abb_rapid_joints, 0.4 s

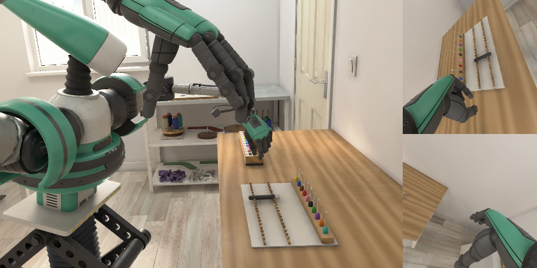R joints 8 121 31 90 114 -79 16, 482 -387 435, 0 0 -100, 100 0 0, 96, tips 15 -12 123, 21 106 124, 4 106 125, -13 107 122, -28 104 102. L joints 97 91 -88 115 89 -61 -28, 467 384 103, 5 31 -95, -68 71 19, 8, tips 15 -30 125, 16 -64 126, 6 -44 74, -10 -40 66, -22 -39 60. Torso joints 201. Base. Camera 600 -780 522, -26 92 -28, 97 26 -5
T_ROB_R: MoveAbsJ [8.3,120.9,31.3,89.9,114.0,-79.0,15.6], vmax, fine, tool0;
T_ROB_R: g_MoveTo 96.0;
T_ROB_R: Set_thumb [14.9,-12.0,123.1];
T_ROB_R: Set_index [21.1,105.6,124.2];
T_ROB_R: Set_middle [3.9,106.3,125.3];
T_ROB_R: Set_ring [-12.6,106.7,121.6];
T_ROB_R: Set_little [-28.2,104.4,102.2];
T_ROB_L: MoveAbsJ [97.3,90.9,-87.6,114.8,88.8,-60.8,-27.9], vmax, fine, tool0;
T_ROB_L: g_MoveTo 8.3;
T_ROB_L: Set_thumb [15.3,-30.4,124.6];
T_ROB_L: Set_index [15.8,-63.7,126.0];
T_ROB_L: Set_middle [6.3,-43.7,74.0];
T_ROB_L: Set_ring [-10.2,-40.3,65.8];
T_ROB_L: Set_little [-21.8,-38.7,59.7];
Set_torso [201.1];
Set_base [0.0,0.0,0.0];

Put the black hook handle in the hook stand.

T_ROB_L: MoveAbsJ [96.4,80.5,-86.3,101.6,108.2,-68.1,-39.7], vmax, fine, tool0;
T_ROB_L: g_MoveTo 8.4;
T_ROB_L: Set_thumb [15.1,-30.5,124.6];
T_ROB_L: Set_index [15.7,-62.8,126.0];
T_ROB_L: Set_middle [6.2,-43.8,73.6];
T_ROB_L: Set_ring [-10.3,-40.4,65.1];
T_ROB_L: Set_little [-21.3,-39.2,59.3];
Set_base [-0.1,0.0,0.0];
